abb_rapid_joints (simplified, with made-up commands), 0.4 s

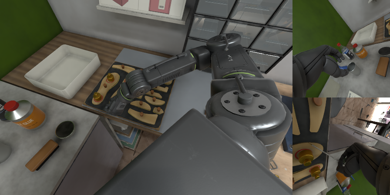R joints 64 62 -92 131 53 -39 -88, 429 -111 112, 83 27 -50, -55 60 -59, 0, tips 14 33 91, 16 44 92, 6 37 59, -8 34 53, -18 33 48. L joints 36 121 -48 140 58 -14 49, 399 339 283, 33 -9 -94, -91 24 -34, 30, tips 13 -18 105, 20 -61 106, 6 -61 106, -8 -34 55, -18 -33 50. Torso joints 843. Base. Head -40 56. Camera 106 -46 601, 43 -36 -83, -64 -77 0
T_ROB_R: MoveAbsJ [64.3,62.2,-91.6,131.0,53.0,-39.4,-87.6], v10, fine, tool0;
T_ROB_R: g_MoveTo 0.0;
T_ROB_R: Set_thumb [14.5,32.6,90.7];
T_ROB_R: Set_index [15.8,43.8,92.1];
T_ROB_R: Set_middle [5.5,36.5,59.2];
T_ROB_R: Set_ring [-8.0,33.7,52.8];
T_ROB_R: Set_little [-18.2,32.9,47.7];
T_ROB_L: MoveAbsJ [36.2,121.4,-48.3,140.2,57.6,-13.8,49.0], v10, fine, tool0;
T_ROB_L: g_MoveTo 30.2;
T_ROB_L: Set_thumb [12.6,-18.2,104.8];
T_ROB_L: Set_index [20.3,-61.0,105.7];
T_ROB_L: Set_middle [5.6,-61.0,105.5];
T_ROB_L: Set_ring [-7.9,-33.6,55.2];
T_ROB_L: Set_little [-17.7,-32.6,49.9];
Set_torso [842.7];
Set_base [0.0,0.0,0.0];
Set_head [-40.1,56.1];

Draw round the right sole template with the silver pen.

T_ROB_R: MoveAbsJ [64.0,62.4,-91.9,130.9,53.1,-38.7,-88.2], v10, fine, tool0;
T_ROB_R: Set_thumb [14.6,34.3,90.0];
T_ROB_R: Set_index [15.7,42.9,91.6];
T_ROB_R: Set_middle [5.5,36.5,59.1];
T_ROB_R: Set_ring [-8.1,33.9,53.6];
T_ROB_R: Set_little [-17.9,32.8,48.2];
T_ROB_L: MoveAbsJ [36.2,121.4,-48.4,140.2,57.6,-13.8,49.0], v10, fine, tool0;
T_ROB_L: g_MoveTo 30.5;
T_ROB_L: Set_thumb [12.7,-18.2,104.8];
T_ROB_L: Set_index [20.3,-61.7,105.5];
T_ROB_L: Set_little [-17.5,-32.7,49.6];
Set_base [0.0,-0.1,0.0];
Set_head [-39.9,56.0];
